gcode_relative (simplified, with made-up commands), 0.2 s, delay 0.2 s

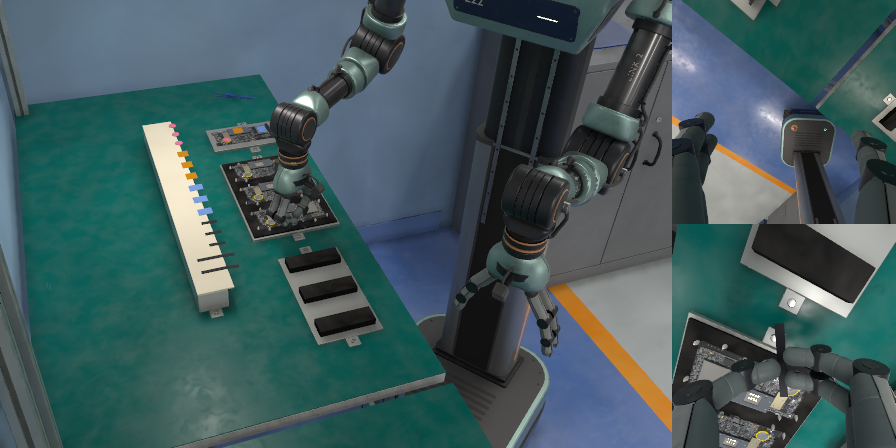R 341 -315 41, 1 0 -100, 99 -11 1, 2, tips 0 -12 130, 12 8 131, -12 8 131. L 514 216 202, 0 0 -100, 0 -100 0, 126, tips 0 75 145, 12 -74 147, -12 -74 147. Base. Camera 1338 431 1004, -67 -42 -61, -56 83 4

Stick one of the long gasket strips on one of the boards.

T1 G91 G1 X-31.9 Y-2.7 Z-7.6 A-0.2 B0.1 C-8.6 S0.0
